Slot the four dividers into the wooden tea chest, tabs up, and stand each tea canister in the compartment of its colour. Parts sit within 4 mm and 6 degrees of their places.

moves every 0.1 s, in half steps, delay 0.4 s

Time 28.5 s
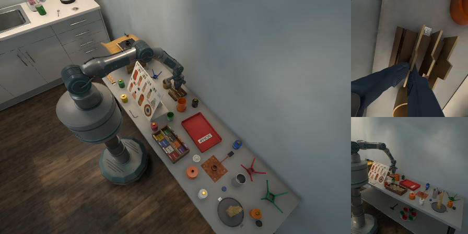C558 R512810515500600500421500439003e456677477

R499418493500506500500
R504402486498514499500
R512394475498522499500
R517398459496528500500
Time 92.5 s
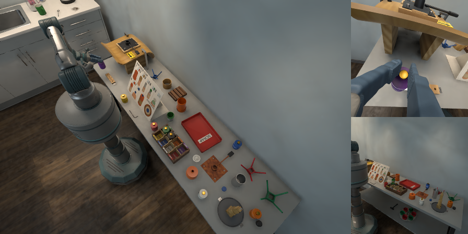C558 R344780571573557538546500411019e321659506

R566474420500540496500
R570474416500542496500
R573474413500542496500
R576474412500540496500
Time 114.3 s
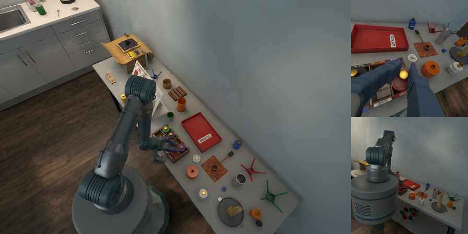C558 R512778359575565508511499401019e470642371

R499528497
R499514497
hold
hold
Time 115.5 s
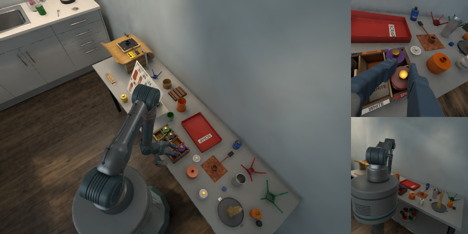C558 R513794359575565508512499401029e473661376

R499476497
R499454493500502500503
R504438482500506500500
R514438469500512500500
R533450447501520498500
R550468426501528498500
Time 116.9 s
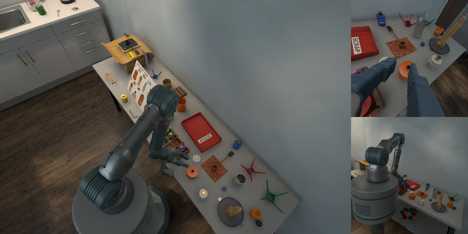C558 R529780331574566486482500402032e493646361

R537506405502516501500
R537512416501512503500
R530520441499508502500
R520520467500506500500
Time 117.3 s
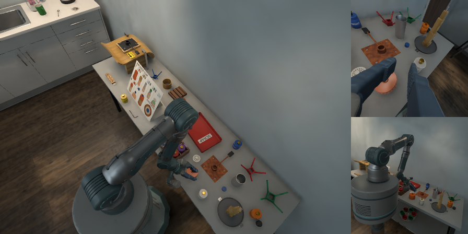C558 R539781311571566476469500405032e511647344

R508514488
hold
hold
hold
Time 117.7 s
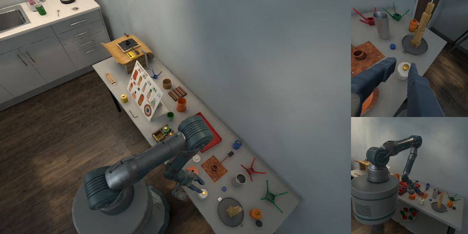C558 R547784296568568471461500408032e524648325

hold
hold
R495498502
hold
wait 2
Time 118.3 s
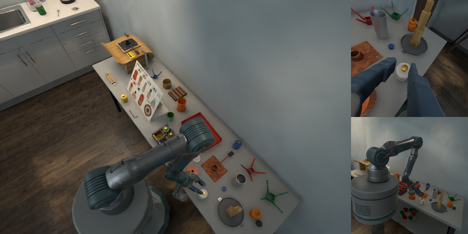C558 R548786295568568471460500408032e525650324

R508510493
R518526484
R527538480
R529540480
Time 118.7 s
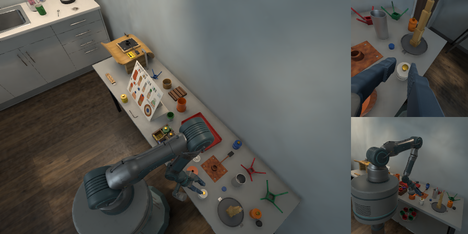C558 R547786295568567471460500408032e525651324

R524534487
R514524493
R506510501
hold
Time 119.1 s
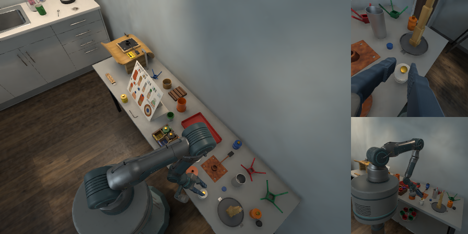C558 R551791293568568471460500408032e528655320

R498496499
R496496498500500500467
hold
R498498499
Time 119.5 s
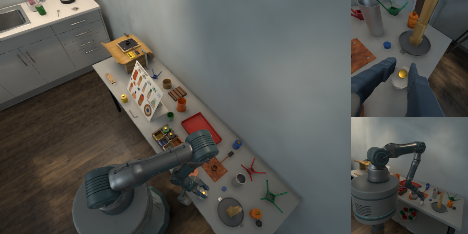C558 R555797291568568471460500408032e531661317

hold
hold
hold
R497476501
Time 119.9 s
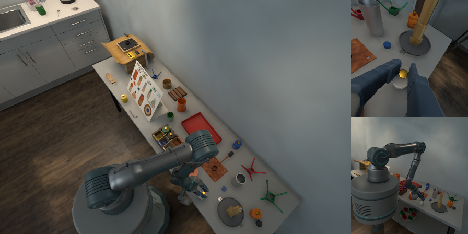C558 R555796291568568471460500408019e531661317

R496450505
R489424524499496497500
R481414546499494497500
R473418569499494497500
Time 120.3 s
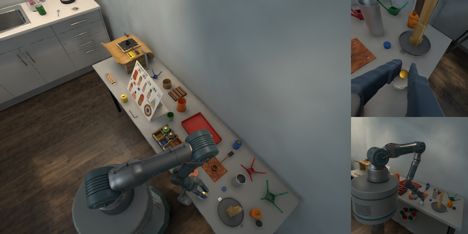C558 R555796291567568471460500408019e531660317

R468430582499492497500
R463444589499490497500
R457454593499490497500
R452462595500488500500
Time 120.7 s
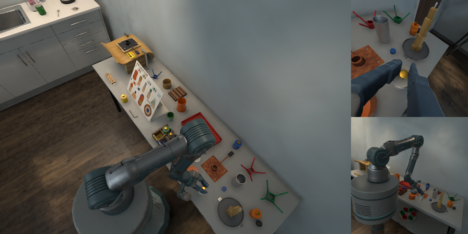C558 R553781298569567473463500407019e525647321

R447470596500488500500
R443478595500486500500
R437484594500486500500
R434486591500484500500
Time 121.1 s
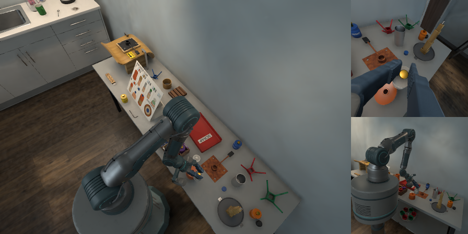C558 R545770316572566477469499405019e510635337

R430490589500484500500
R427492585502482501500
R426494585502480501500
R422496583501478503500
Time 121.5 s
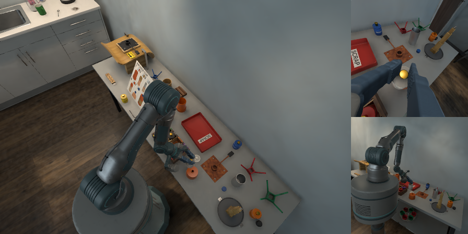C558 R533766336574565483479499402019e493630352

R421502580501478503500
R427512572501476503500
R438522562500476504500
R459530541500482504500
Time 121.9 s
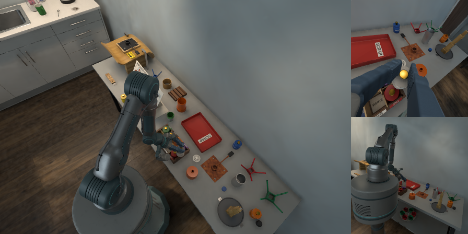C558 R518765355575566493492499400019e474628362

R477532520499490502500
R493522506
hold
R500498496
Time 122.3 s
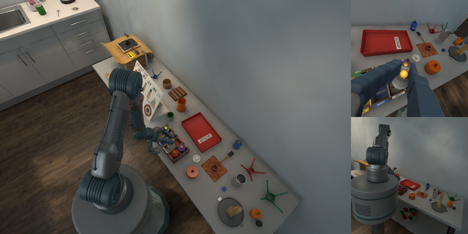C558 R504768370574567505508499400019e458630369

hold
hold
hold
R502498496
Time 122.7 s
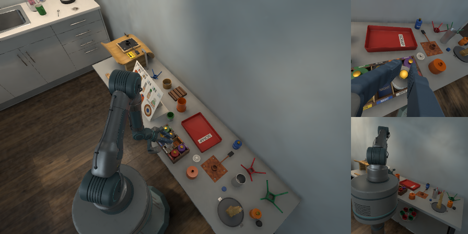C558 R502773371574567507511499401019e456635372

R504498495
hold
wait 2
R500516496
R500538496
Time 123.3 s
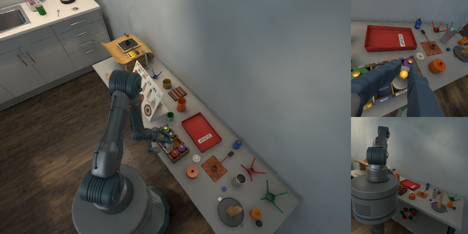C558 R502773371574567507511499401019e456635372

R502558496
R501564498502498501500
R499564497
R499558497
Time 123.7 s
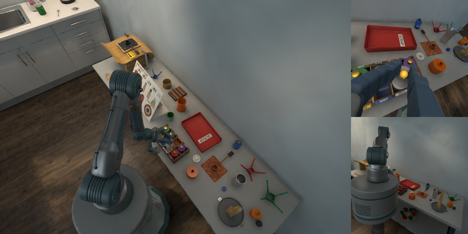C558 R503774371574567507511499401019e456636373

R499544497
R499528497
R499512497
hold
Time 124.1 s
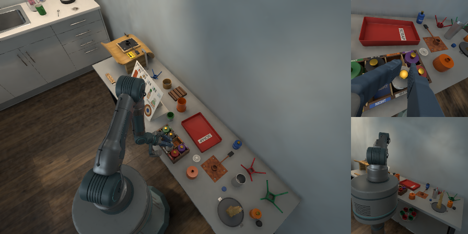C558 R503787371574567508511499401019e458650378

hold
R502500496500500500510
hold
hold
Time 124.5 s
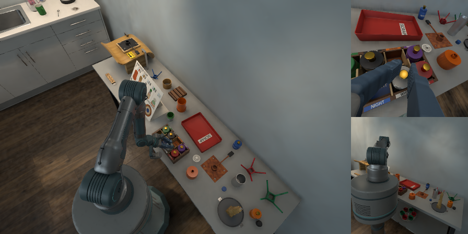C558 R503794371574567508512499401019e458657380

hold
hold
hold
R498472495
R501448494500500500504
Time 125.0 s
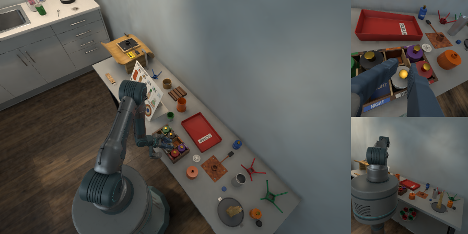C558 R503794371573567508512499401029e458657380

R520434496
R547436498
R581450502501502498500
R604466504500502496500
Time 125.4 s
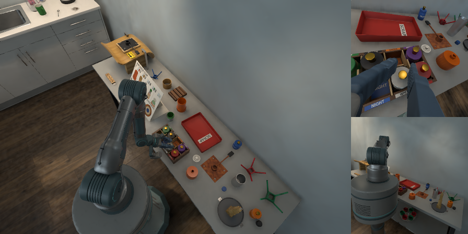C558 R503791371573567508512499401029e458656379

R615478505500500496500
R615484505
R615488505502500496500
R615490505
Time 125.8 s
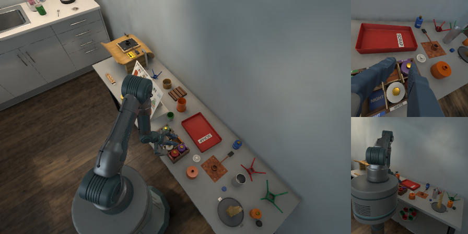C558 R514780371574567508511499401033e466643373

R615494505
R615496505502500496500
R614496506
R612496506
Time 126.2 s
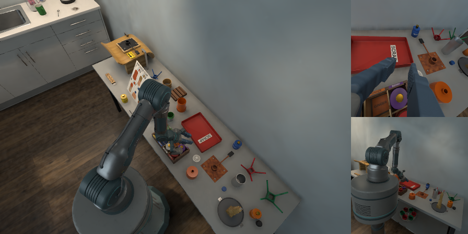C558 R538777372575565508511499401033e485640363

R611498507501498498500
R611498507502498496500
R611500507
R611502507502500496500
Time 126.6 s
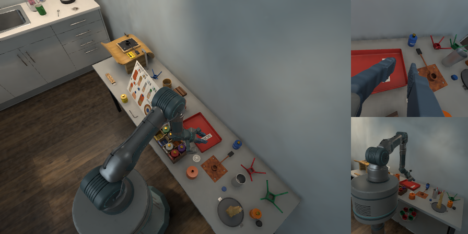C558 R563777374576564508511499401033e499642354

R611506507
R610510509
R606518509501500498500
R598524508502500496500
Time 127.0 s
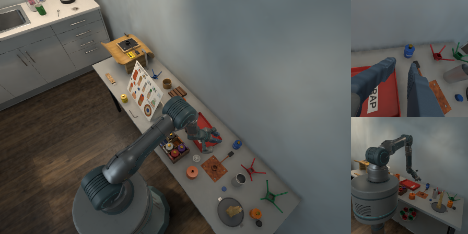C558 R587778375577563509511500401033e509647347

R572528507
R543524507
R515514505501498498500
R501504503
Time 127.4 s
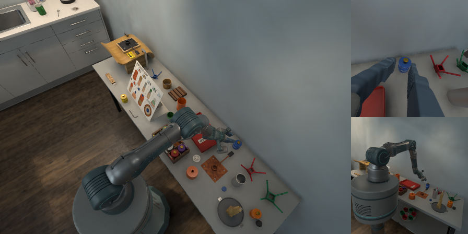C558 R611781377578562508511500401033e517659341

hold
hold
hold
hold
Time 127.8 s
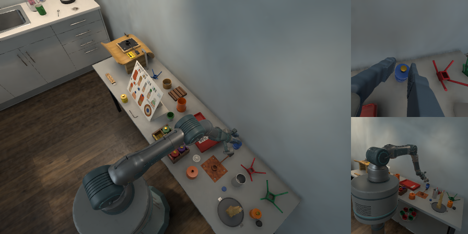C558 R620786378578562509511500401033e521670339

R496496500
R493496501
R493496501
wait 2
R510510498
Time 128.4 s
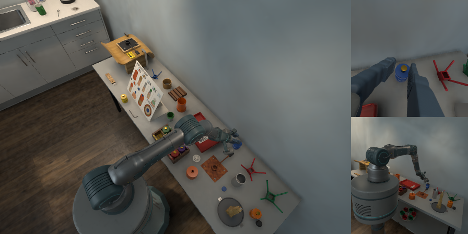C558 R620786378578561509512500401033e521670339

R523526498
R532538497
R533538500
R525532503
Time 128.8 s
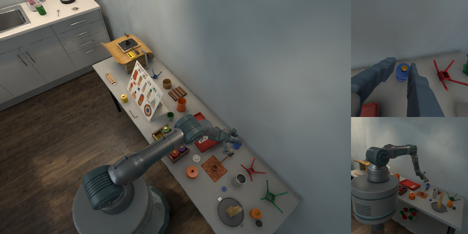C558 R620786378578561509512500401033e521670340

R515522505
R505508503
hold
hold
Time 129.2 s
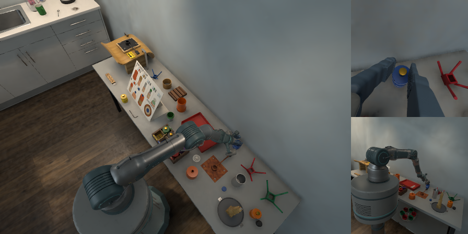C558 R627794378578562509511500401033e522681338

R495496497500500500467
hold
hold
hold
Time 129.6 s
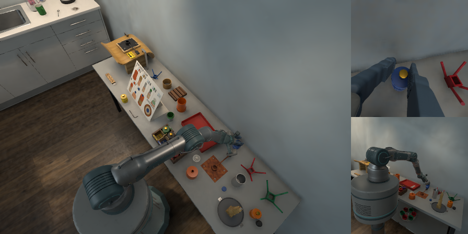C558 R629797379578561509512500401033e522688337

hold
hold
hold
hold
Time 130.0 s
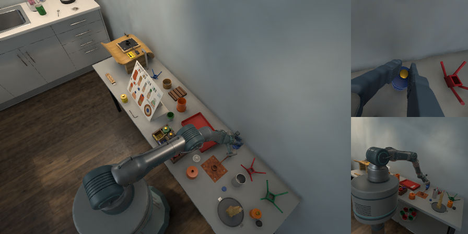C558 R629797379578562509512500401019e522687337

hold
hold
R497496497
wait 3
R496472500
R491446505
R474424523499496497500
R451424539500492496500
R427432548501490494500
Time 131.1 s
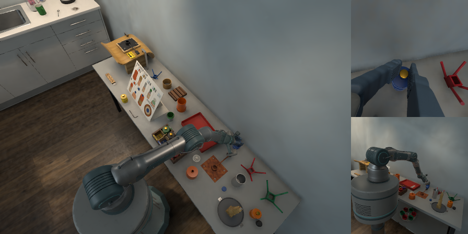C558 R629797379578562509512500401019e523687337

R409446544501490494500
R394460533500492496500
R390468519499492497500
R388474510501492498500
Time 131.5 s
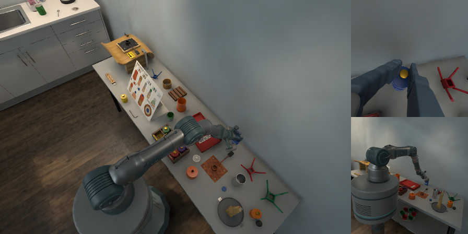C558 R622783385579560512516500401019e521674340

R386476504501492498500
R385478502500494500500
R384482499500494500500
R383484496500494500500
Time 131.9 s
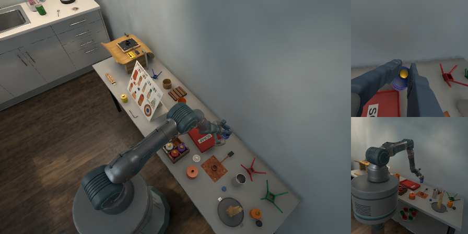C558 R601775391580557518522499402019e513658347

R384486495498494499500
R384486493498494499500
R383486492500494500500
R383488490500494500500
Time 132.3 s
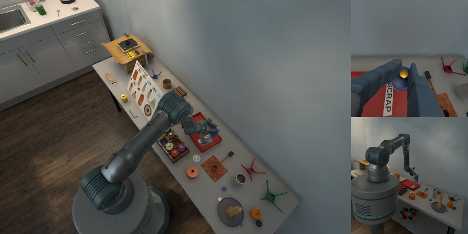C558 R577771391579557522527500404019e504646351

R383490490499494502500
R384492488499494502500
R384490488499494502500
R384494488499494502500
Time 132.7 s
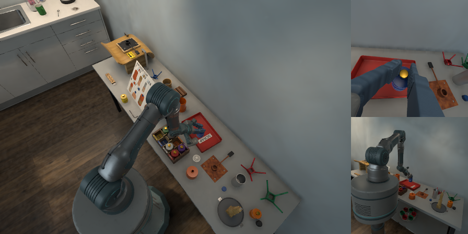C558 R554768390578557526532500405019e493639357

R384496488499492502500
R384498488498492504500
R384502488498492504500
R391510487497492503500
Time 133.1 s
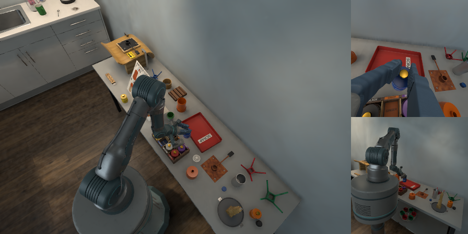C558 R530766388576558529536500407019e480634363

R402520488497492503500
R432528490498494504500
R461530493
R486520496
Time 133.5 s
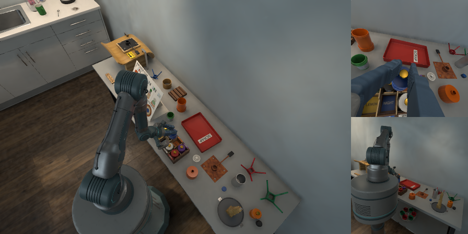C558 R506766386573559533541499409019e462633370

hold
hold
hold
hold
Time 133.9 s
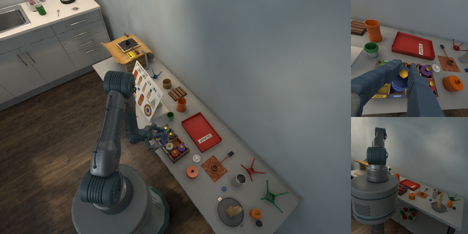C558 R493772385571561535544499410019e449638375

R501498498
R503500497
hold
hold
hold
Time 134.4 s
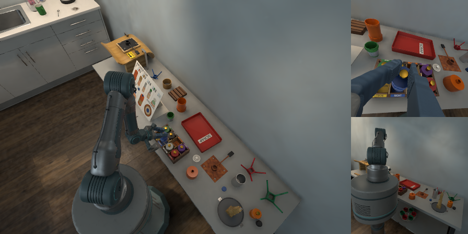C558 R493772385571561535544499410019e448639375

R501516498
R503538499
R503556499
R501564498
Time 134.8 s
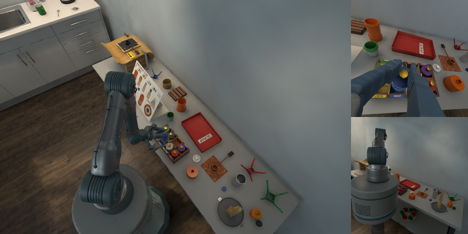C558 R493773385571561535544499410019e449640376

R499564497
R500558496
R500542496
R500528496499498502500
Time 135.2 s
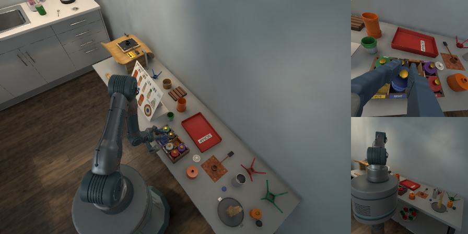C558 R494782385571561534544499410019e449647378

R499512497
hold
hold
R502500496500500500510
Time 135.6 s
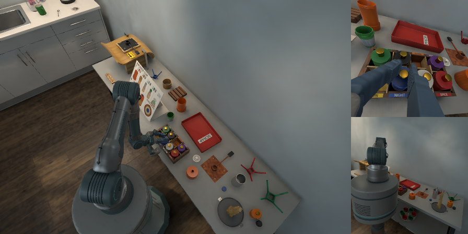C558 R494793385571561535544499410019e450660382

hold
hold
hold
hold
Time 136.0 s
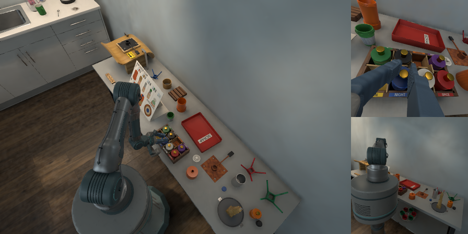C558 R494794385571561535545499411019e450662382

hold
R498472495
R495448497500500500504
R479434512500494500500
R460438534500486500500
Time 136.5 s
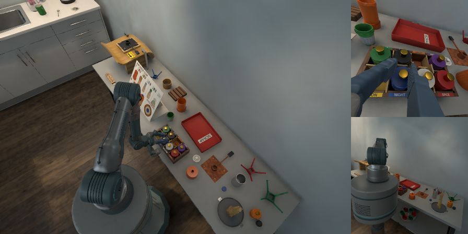C558 R494794385571561535545499411029e451662382

R438452557500480500500
R423468575500476500500
R416480582502476501500
R413486583502476501500
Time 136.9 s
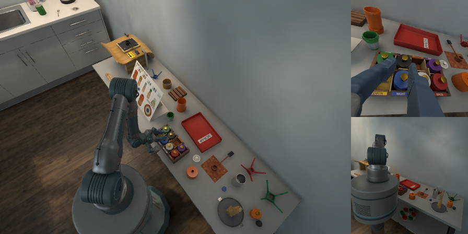C558 R491784387570561537548499412033e448654381

R414490581502478501500
R415492580500478500500
R414494581500478500500
R412496580501480503500
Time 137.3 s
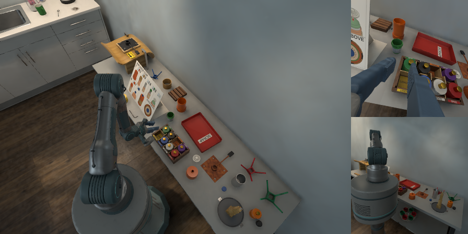C558 R475778403563561548561499421033e436645378

R412496580501480503500
R414496581502480501500
R415496580500478500500
R415498580499478502500
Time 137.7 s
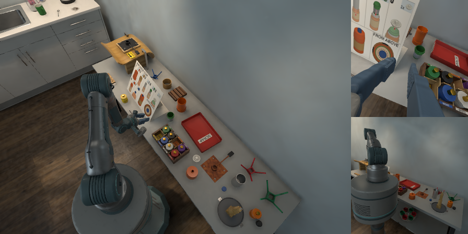C558 R457778420555561557573499431033e423643377

R414498581501478503500
R414500581502480501500
R414502581502478501500
R416502582502478501500
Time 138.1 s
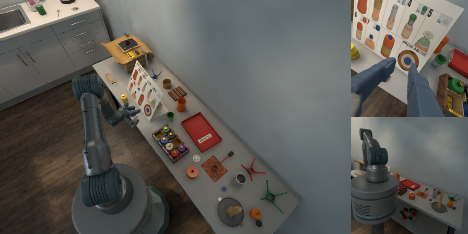C558 R438778438546562564582499442033e414645376

R419504584501478503500
R422508583499476502500
R426514583500476500500
R434520582502476501500
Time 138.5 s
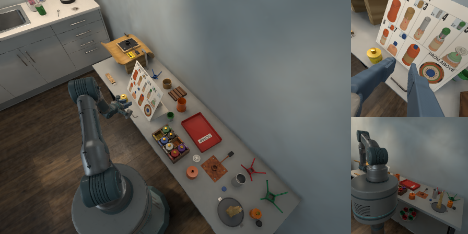C558 R420779456536561570589499455033e408650376

R457526564501482503500
R482524543501488503500
R497514521
hold
